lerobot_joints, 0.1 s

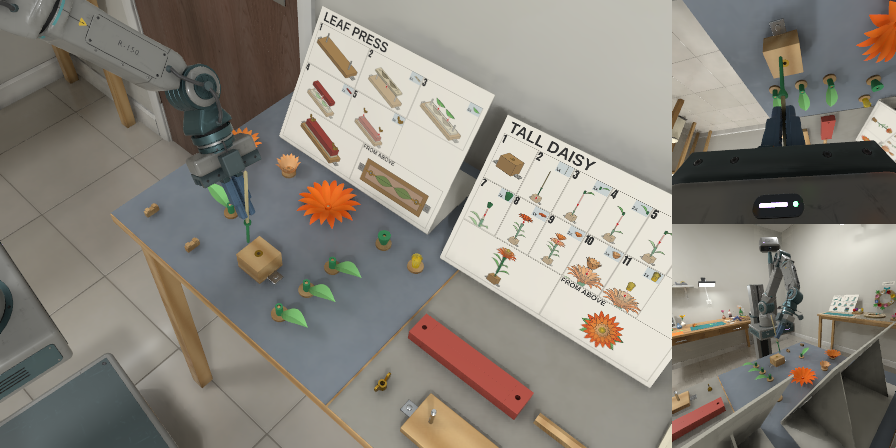R joints -19 31 -31 111 -24 43 103, 522 -160 956, -3 -52 -85, 100 -5 0, 5. Torso joints 510. Camera 174 -798 1793, 41 47 -78, 76 -65 0
{"j1.pos": -19.5, "j2.pos": 30.6, "j3.pos": -31.3, "j4.pos": 110.6, "j5.pos": -24.3, "j6.pos": 42.6, "j7.pos": 103.2, "grip.pos": 4, "t1.pos": 509.7}

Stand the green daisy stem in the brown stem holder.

{"j1.pos": -24.2, "j2.pos": 34.0, "j3.pos": -35.7, "j4.pos": 110.1, "j5.pos": -29.6, "j6.pos": 43.3, "j7.pos": 109.4, "grip.pos": 0, "t1.pos": 509.8}
